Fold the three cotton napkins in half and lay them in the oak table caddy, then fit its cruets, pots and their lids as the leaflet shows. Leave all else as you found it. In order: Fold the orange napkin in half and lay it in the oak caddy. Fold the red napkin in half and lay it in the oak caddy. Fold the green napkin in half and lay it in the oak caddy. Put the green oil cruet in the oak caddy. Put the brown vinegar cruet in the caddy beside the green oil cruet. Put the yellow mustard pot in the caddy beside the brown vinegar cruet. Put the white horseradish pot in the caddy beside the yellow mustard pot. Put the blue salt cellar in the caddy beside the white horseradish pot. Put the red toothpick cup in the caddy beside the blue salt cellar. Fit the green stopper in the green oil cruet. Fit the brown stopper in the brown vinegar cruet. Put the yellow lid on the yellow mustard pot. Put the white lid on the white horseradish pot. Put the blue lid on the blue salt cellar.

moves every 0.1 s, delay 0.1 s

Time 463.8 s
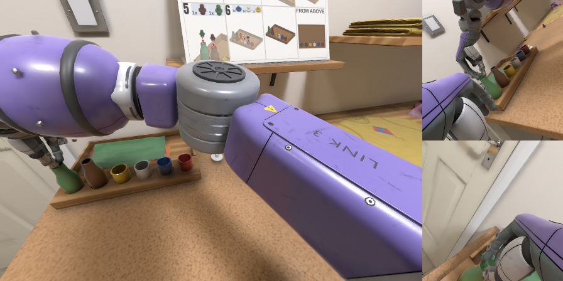C536 R407560311495600501440496580005t516536624i524558625m506555625r490543555e500519294 L386567265516594531457534417051t515486624i521420625m504420625r487419622e390531163 E483536

hold
hold
R500499500
hold
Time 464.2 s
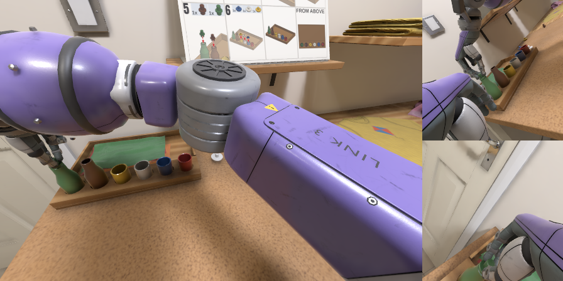C536 R407559311495600501440496580005t516536624i524558625m506555625r490543555e500518294 L386567265516594531457534417051t515486624i521420625m504420625r487419622e390531163 E483536

hold
R500499500
R500498500
R500496500
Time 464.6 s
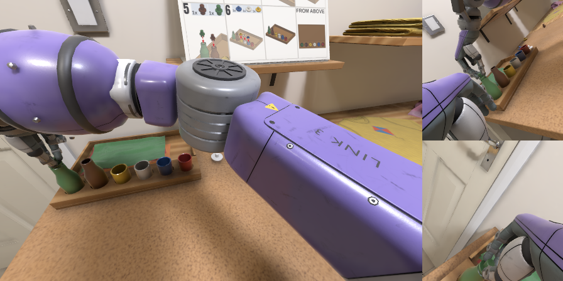C536 R407558311495600501440496580005t516536624i524558625m506555625r490543555e500518294 L386567265516594531457534417051t515486624i521420625m504420625r487419622e390531163 E483536

R500494500
R500494500
hold
R500498500
